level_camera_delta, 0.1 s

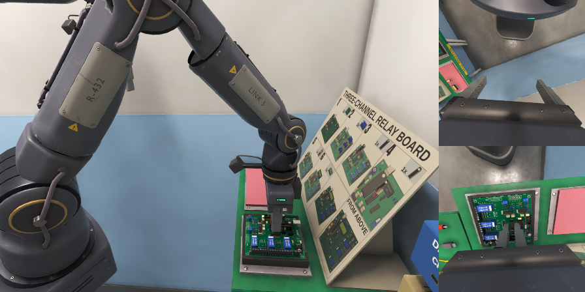R 109 413 454, 0 100 0, 10 0 99, 11. L -289 141 707, 0 100 0, -85 0 52, 110. Base. Camera 460, -2 43 90, 100 4 0

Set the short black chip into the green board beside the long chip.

R500495500501500500489 L500500500
